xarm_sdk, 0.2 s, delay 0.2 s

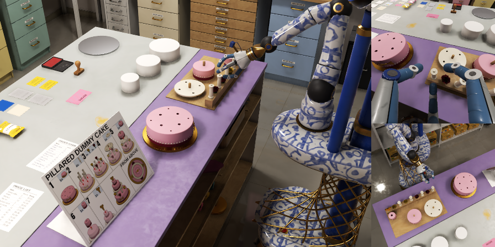R 522 -1 204, 75 29 -59, 4 -91 -41, 48, tips 0 -32 147, 28 16 146, -28 16 146. Base. Camera -163 1659 1245, 37 -71 -60, -88 -47 0
arm.set_servo_cartesian([522.4, -0.8, 203.8, -145.4, -44.4, -23.3])
arm.set_gripper_position(290)
arm.move_thumb(0.0, -31.7, 146.5)
arm.move_index(28.0, 16.4, 146.4)
arm.move_middle(-28.0, 16.4, 146.3)
base.move(0.0, 0.0, 0.0)

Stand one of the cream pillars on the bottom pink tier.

arm.set_servo_cartesian([522.5, -3.7, 157.8, -145.9, -44.1, -21.1])
arm.set_gripper_position(245)
arm.move_thumb(0.0, -29.9, 146.3)
arm.move_index(26.6, 15.1, 146.2)
arm.move_middle(-26.8, 15.1, 146.2)
base.move(0.0, 0.2, 0.0)
